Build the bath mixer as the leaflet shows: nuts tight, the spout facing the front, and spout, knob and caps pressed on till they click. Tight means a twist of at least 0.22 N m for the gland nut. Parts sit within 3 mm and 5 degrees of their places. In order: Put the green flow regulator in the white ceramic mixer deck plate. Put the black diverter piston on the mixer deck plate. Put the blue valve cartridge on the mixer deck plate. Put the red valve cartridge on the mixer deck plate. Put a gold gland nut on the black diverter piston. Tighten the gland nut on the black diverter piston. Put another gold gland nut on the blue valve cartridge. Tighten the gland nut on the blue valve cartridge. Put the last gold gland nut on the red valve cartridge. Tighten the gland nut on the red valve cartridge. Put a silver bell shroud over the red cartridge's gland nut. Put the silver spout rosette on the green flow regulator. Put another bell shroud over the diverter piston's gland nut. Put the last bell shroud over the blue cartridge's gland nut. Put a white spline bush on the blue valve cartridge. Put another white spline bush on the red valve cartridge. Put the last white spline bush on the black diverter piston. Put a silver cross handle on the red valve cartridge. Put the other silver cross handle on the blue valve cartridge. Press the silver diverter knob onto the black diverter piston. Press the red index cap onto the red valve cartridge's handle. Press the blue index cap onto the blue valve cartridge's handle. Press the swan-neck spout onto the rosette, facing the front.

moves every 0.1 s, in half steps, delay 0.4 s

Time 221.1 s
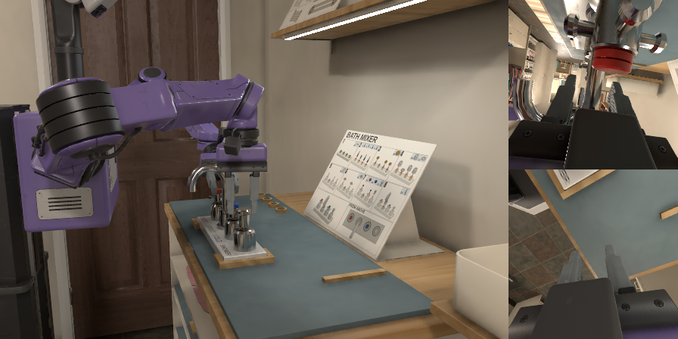C510 R495560466500600500600500503034e445510398 L482566539524551417596500528047e416496635

L498494512
L493486523
L491472543504500501500
L490462561511502504500
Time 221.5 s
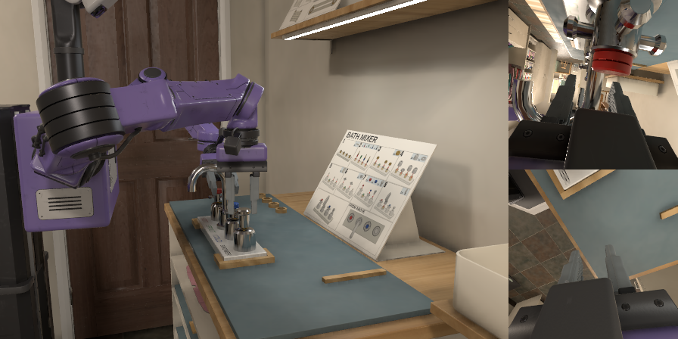C510 R495560466500600500600500503034e445510398 L482566539524551417596500528047e416496635

L503452578531502510500
L517444587550502514500
L532442586562500516500
L538444577560498516500
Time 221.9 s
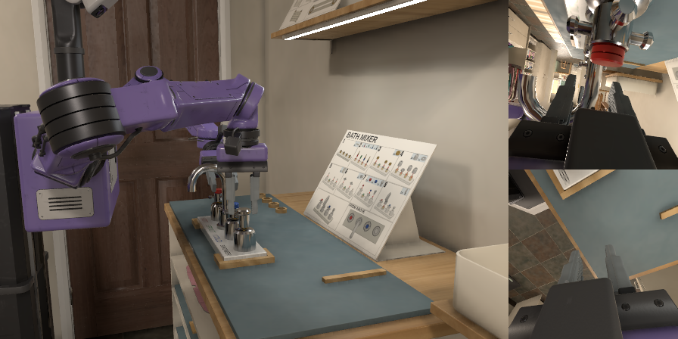C510 R495560466500600500600500503034e445510398 L481563545524552418596500528047e411492636

L533454558544498513500
L526466542527500509500
L515480525513500505500
hold
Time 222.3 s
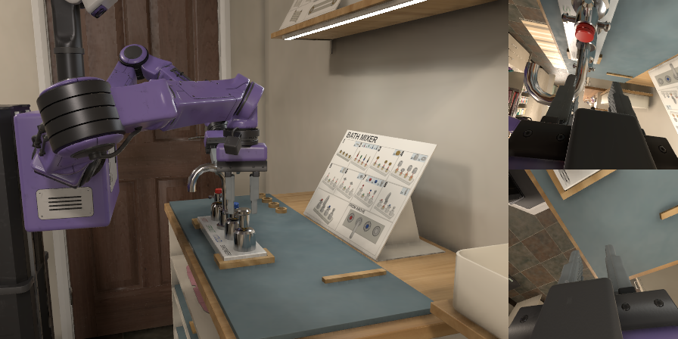C510 R494560465500600500600500503034e445510398 L484554558519575436596500528047e405474621

hold
hold
hold
hold
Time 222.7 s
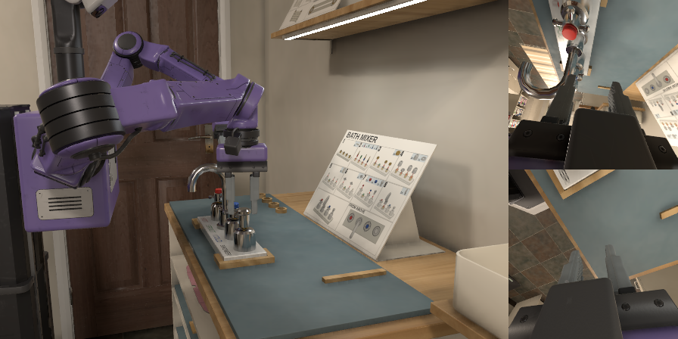C510 R495560466500600500600500503034e445510398 L488550564516582445596500528047e405470614

hold
hold
L500500500
hold
